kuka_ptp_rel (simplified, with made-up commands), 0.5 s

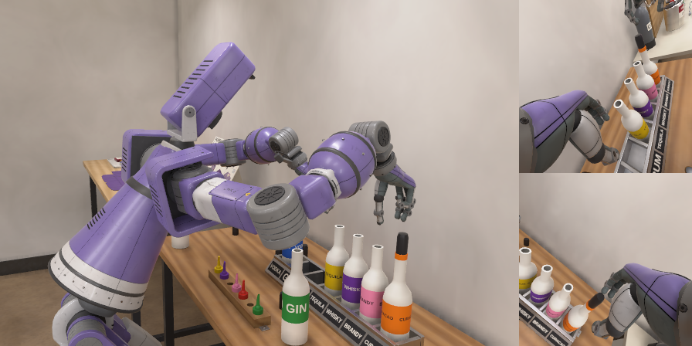R joints 132 85 -77 106 -91 78 -165, 484 -396 366, 0 0 -100, 99 12 0, 52, tips 15 14 124, 24 80 125, 6 80 125, -10 40 66. L joints 115 25 -73 110 65 -79 44, 497 -53 292, 1 0 -100, -77 63 -1, 52, tips 15 -13 125, 23 -80 125, 7 -80 126, -10 -40 66. Torso joints 382. Base. Camera -257 -1222 703, 42 88 -22, 90 -43 2

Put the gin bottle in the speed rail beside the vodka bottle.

R: PTP_REL {A1 -0.08, A2 0.01, A3 -0.06, A4 -0.04, A5 -0.01, A6 -0.10, A7 -0.05}
L: PTP_REL {A1 -0.41, A2 14.39, A3 2.96, A4 13.47, A5 3.16, A6 -2.83, A7 4.60}
L: GRIP(52.5)
